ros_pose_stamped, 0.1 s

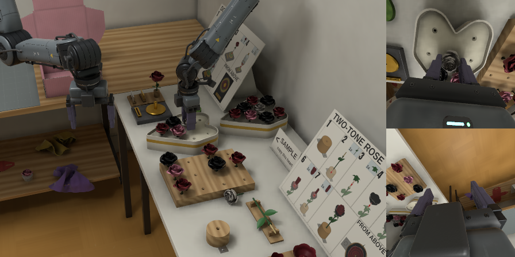R 388 54 261, 0 0 -100, 0 -100 0, 94. L 129 336 76, 0 1 -100, 97 26 0, 42. Base. Camera 1568 247 1048, -82 6 -57, 7 100 1
right_pose: {position: {x: 0.3881, y: 0.0544, z: 0.2605}, orientation: {x: 1.000, y: 0.000, z: 0.000, w: 0.000}}
right_gripper: {position: 0.0940}
left_pose: {position: {x: 0.1290, y: 0.3356, z: 0.0760}, orientation: {x: -0.610, y: -0.792, z: -0.004, w: 0.003}}
left_gripper: {position: 0.0419}
base: {forward: 0.0000, left: 0.0000, turn_left: 0.000}

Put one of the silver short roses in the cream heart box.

right_pose: {position: {x: 0.3882, y: 0.0547, z: 0.2607}, orientation: {x: 1.000, y: 0.000, z: 0.000, w: 0.000}}
left_pose: {position: {x: 0.1293, y: 0.3364, z: 0.0766}, orientation: {x: -0.608, y: -0.794, z: -0.004, w: 0.003}}
left_gripper: {position: 0.0568}
base: {forward: -0.0002, left: -0.0003, turn_left: 0.000}
